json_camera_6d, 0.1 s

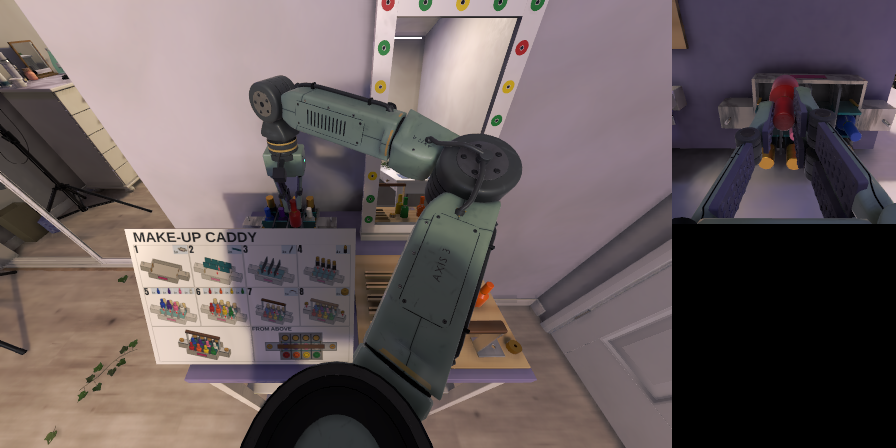R -113 -58 592, 1 72 69, -100 0 1, 16. Base. Camera 554, 0 -72 -70
{"arm": {"position": [-0.113, -0.058, 0.592], "rotation": [-0.004, 0.693, -0.721, -1.000, 0.003, 0.008], "gripper": 0.016}, "base": [0.000, 0.000, 0.000]}

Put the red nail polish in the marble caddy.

{"arm": {"position": [-0.170, -0.071, 0.604], "rotation": [-0.003, 0.699, -0.716, -1.000, 0.001, 0.005], "gripper": 0.011}, "base": [0.000, 0.000, 0.000]}
